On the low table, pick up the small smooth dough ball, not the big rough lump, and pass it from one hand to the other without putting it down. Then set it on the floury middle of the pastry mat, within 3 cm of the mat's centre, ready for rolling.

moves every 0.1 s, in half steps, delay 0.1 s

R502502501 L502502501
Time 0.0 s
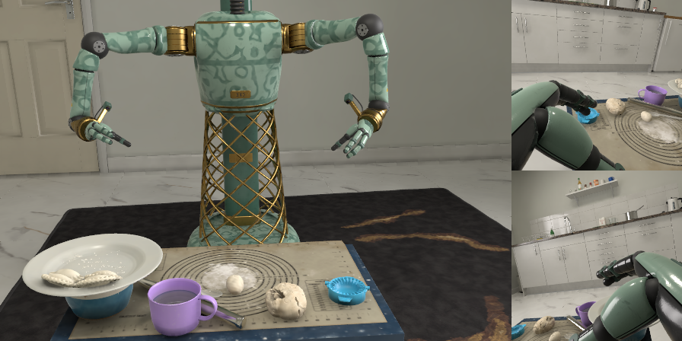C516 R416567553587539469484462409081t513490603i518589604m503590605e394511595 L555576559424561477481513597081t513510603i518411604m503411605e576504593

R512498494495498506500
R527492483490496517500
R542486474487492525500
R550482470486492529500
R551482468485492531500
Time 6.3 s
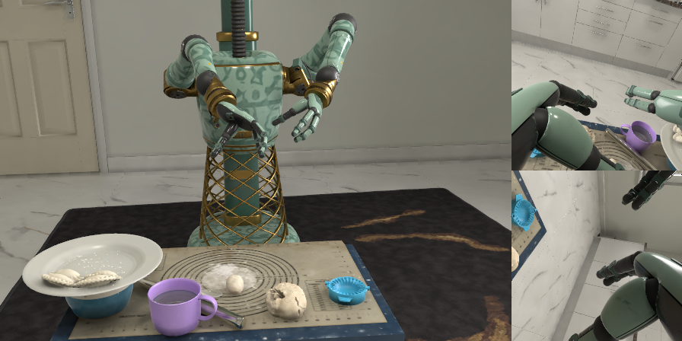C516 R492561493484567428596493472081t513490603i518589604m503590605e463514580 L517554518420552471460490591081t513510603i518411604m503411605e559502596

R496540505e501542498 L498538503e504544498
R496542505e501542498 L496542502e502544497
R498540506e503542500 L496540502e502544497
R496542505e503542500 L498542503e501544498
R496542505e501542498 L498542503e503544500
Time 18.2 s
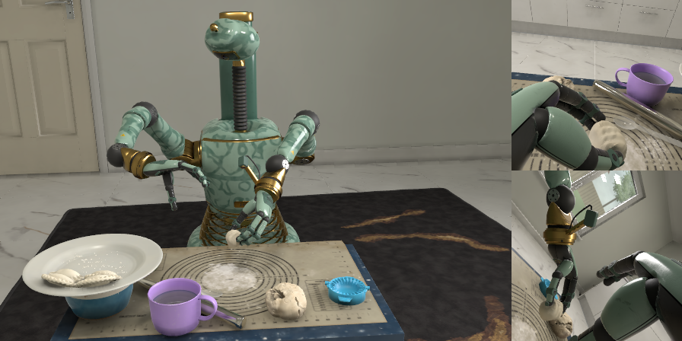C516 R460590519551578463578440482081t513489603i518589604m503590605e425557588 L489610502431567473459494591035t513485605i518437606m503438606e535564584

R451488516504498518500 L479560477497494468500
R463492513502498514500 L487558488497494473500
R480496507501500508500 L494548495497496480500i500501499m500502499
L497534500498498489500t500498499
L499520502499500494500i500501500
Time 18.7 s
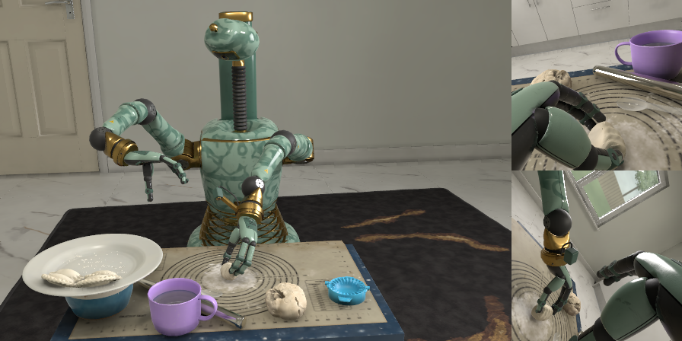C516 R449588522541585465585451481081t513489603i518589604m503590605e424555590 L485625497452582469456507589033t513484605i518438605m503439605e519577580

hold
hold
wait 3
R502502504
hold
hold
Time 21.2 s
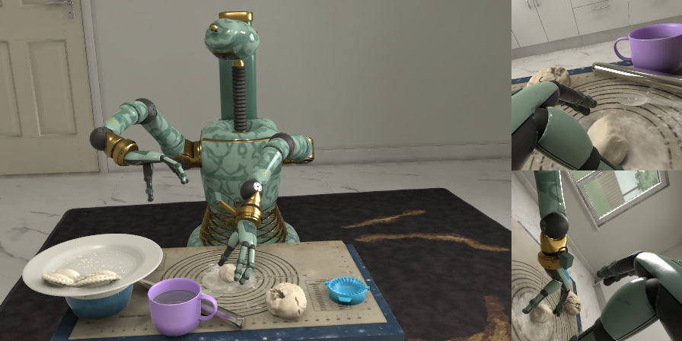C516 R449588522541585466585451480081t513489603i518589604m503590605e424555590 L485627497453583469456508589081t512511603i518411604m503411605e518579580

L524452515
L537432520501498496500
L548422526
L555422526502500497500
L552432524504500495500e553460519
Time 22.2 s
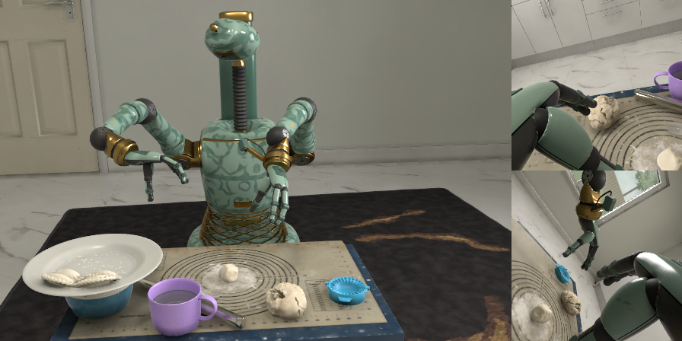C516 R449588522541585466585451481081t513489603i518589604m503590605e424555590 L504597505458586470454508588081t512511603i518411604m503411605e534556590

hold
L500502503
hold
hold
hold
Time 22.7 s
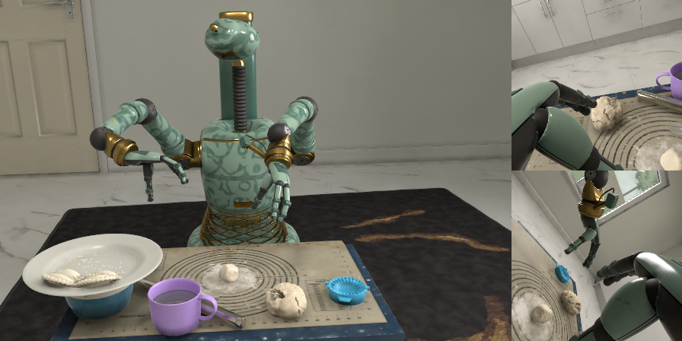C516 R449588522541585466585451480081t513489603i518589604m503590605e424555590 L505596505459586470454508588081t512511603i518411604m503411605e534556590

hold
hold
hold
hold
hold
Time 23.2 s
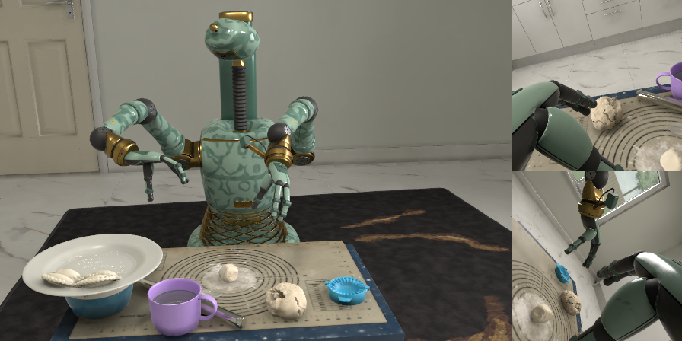C516 R449588522541585466585451480081t513489603i518589604m503590605e424555590 L505596505459586470454508588081t512511603i518411604m503411605e534556590

done
